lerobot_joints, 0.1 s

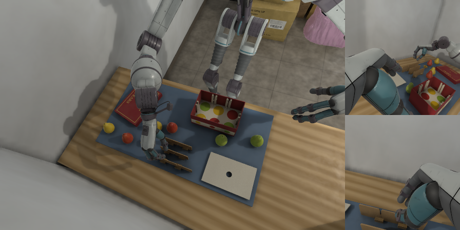R joints 61 18 -42 90 33 -64 44, 824 53 142, 4 41 -91, 99 10 9, 16, tips 22 40 153, 30 75 155, 6 77 154. L joints -8 45 49 122 106 -77 3, 418 445 296, 0 -69 -73, -97 18 -17, 119, tips 21 14 152, 30 -130 154, 6 -130 154. Torso joints 510. Base. Camera 930 300 965, -30 -34 -89, -55 83 -13
{"right_j1.pos": 60.8, "right_j2.pos": 18.3, "right_j3.pos": -41.7, "right_j4.pos": 90.5, "right_j5.pos": 32.7, "right_j6.pos": -63.5, "right_j7.pos": 44.3, "right_grip.pos": 13, "right_thumb_x.pos": 21.8, "right_thumb_y.pos": 40.0, "right_thumb_z.pos": 152.7, "right_index_x.pos": 29.7, "right_index_y.pos": 75.1, "right_index_z.pos": 154.6, "right_middle_x.pos": 5.9, "right_middle_y.pos": 76.9, "right_middle_z.pos": 154.2, "left_j1.pos": -8.3, "left_j2.pos": 44.8, "left_j3.pos": 49.2, "left_j4.pos": 122.4, "left_j5.pos": 106.3, "left_j6.pos": -77.4, "left_j7.pos": 3.2, "left_grip.pos": 100, "left_thumb_x.pos": 21.4, "left_thumb_y.pos": 13.6, "left_thumb_z.pos": 151.9, "left_index_x.pos": 29.9, "left_index_y.pos": -129.7, "left_index_z.pos": 153.6, "left_middle_x.pos": 5.8, "left_middle_y.pos": -130.2, "left_middle_z.pos": 154.5, "t1.pos": 510.2, "forward.pos": 0.0, "left.pos": 0.0, "turn_left.pos": 0.0}

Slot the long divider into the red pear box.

{"right_j1.pos": 62.9, "right_j2.pos": 16.5, "right_j3.pos": -44.0, "right_j4.pos": 85.9, "right_j5.pos": 32.2, "right_j6.pos": -63.5, "right_j7.pos": 41.1, "right_grip.pos": 15, "right_thumb_x.pos": 21.8, "right_thumb_y.pos": 39.0, "right_thumb_z.pos": 152.7, "right_index_x.pos": 29.7, "right_index_y.pos": 76.9, "right_index_z.pos": 154.7, "right_middle_x.pos": 5.9, "right_middle_y.pos": 76.7, "right_middle_z.pos": 154.4, "left_j1.pos": -7.0, "left_j2.pos": 46.7, "left_j3.pos": 46.8, "left_j4.pos": 123.4, "left_j5.pos": 107.5, "left_j6.pos": -81.5, "left_j7.pos": -8.1, "left_grip.pos": 100, "left_thumb_x.pos": 21.3, "left_thumb_y.pos": 13.5, "left_thumb_z.pos": 151.9, "left_index_x.pos": 29.9, "left_index_y.pos": -129.5, "left_index_z.pos": 153.6, "left_middle_x.pos": 5.8, "left_middle_y.pos": -130.0, "left_middle_z.pos": 154.5, "t1.pos": 510.2, "forward.pos": 0.0, "left.pos": -0.1, "turn_left.pos": 0.0}
